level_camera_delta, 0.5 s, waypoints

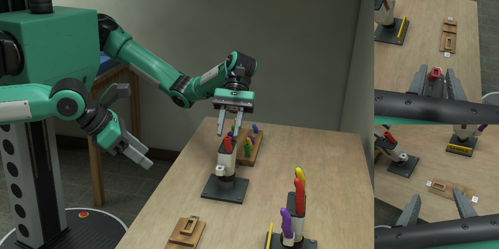R -94 424 814, 69 71 17, 23 0 -97, 58. L 114 452 1009, -20 71 -67, -96 0 29, 34. Base. Camera 1431, 0 39 92, 100 -1 0

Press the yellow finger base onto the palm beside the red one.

R500500500500500500500 L526476594500500500500 B500500500
